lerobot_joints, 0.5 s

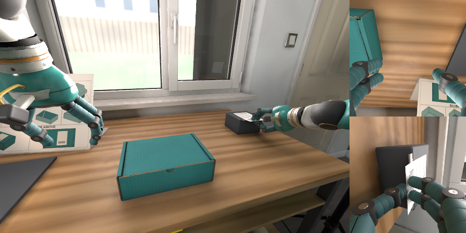R joints 56 57 -60 67 23 -10 57, 717 -348 860, 89 18 -42, 41 9 91, 0, tips 0 -8 146, 12 9 147, -12 8 147. L joints 71 66 -60 125 65 -90 -3, 445 214 934, 33 8 -94, -24 97 0, 69, tips 0 44 145, 12 -43 146, -12 -43 146. Torso joints 477. Base. Head 0 20. Camera 201 0 1071, 94 0 -35, 0 -100 0
{"right_j1.pos": 55.6, "right_j2.pos": 57.1, "right_j3.pos": -60.3, "right_j4.pos": 67.2, "right_j5.pos": 22.5, "right_j6.pos": -9.7, "right_j7.pos": 57.2, "right_grip.pos": 0, "right_thumb_x.pos": 0.0, "right_thumb_y.pos": -7.7, "right_thumb_z.pos": 145.7, "right_index_x.pos": 11.5, "right_index_y.pos": 8.5, "right_index_z.pos": 146.5, "right_middle_x.pos": -11.5, "right_middle_y.pos": 8.0, "right_middle_z.pos": 147.3, "left_j1.pos": 71.1, "left_j2.pos": 65.6, "left_j3.pos": -59.6, "left_j4.pos": 124.7, "left_j5.pos": 64.9, "left_j6.pos": -90.1, "left_j7.pos": -3.2, "left_grip.pos": 55, "left_thumb_x.pos": 0.0, "left_thumb_y.pos": 43.6, "left_thumb_z.pos": 145.3, "left_index_x.pos": 11.5, "left_index_y.pos": -42.9, "left_index_z.pos": 146.1, "left_middle_x.pos": -11.5, "left_middle_y.pos": -42.7, "left_middle_z.pos": 146.4, "t1.pos": 477.3, "forward.pos": 0.0, "left.pos": 0.0, "turn_left.pos": 0.0, "pan.pos": -0.2, "tilt.pos": 20.4}

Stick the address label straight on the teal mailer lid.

{"right_j1.pos": 52.5, "right_j2.pos": 62.6, "right_j3.pos": -56.9, "right_j4.pos": 77.2, "right_j5.pos": 22.1, "right_j6.pos": -14.1, "right_j7.pos": 58.2, "right_grip.pos": 0, "right_thumb_x.pos": 0.0, "right_thumb_y.pos": -2.5, "right_thumb_z.pos": 143.6, "right_index_x.pos": 11.5, "right_index_y.pos": 6.9, "right_index_z.pos": 145.9, "right_middle_x.pos": -11.5, "right_middle_y.pos": 2.2, "right_middle_z.pos": 145.2, "left_j1.pos": 73.4, "left_j2.pos": 59.0, "left_j3.pos": -58.5, "left_j4.pos": 109.1, "left_j5.pos": 69.7, "left_j6.pos": -85.4, "left_j7.pos": -14.2, "left_grip.pos": 35, "left_thumb_x.pos": 0.0, "left_thumb_y.pos": 30.3, "left_thumb_z.pos": 145.4, "left_index_x.pos": 11.5, "left_index_y.pos": -29.7, "left_index_z.pos": 146.2, "left_middle_x.pos": -11.5, "left_middle_y.pos": -29.4, "left_middle_z.pos": 146.5, "t1.pos": 477.2, "forward.pos": -0.1, "left.pos": -0.1, "turn_left.pos": 0.0, "pan.pos": -0.2, "tilt.pos": 20.4}
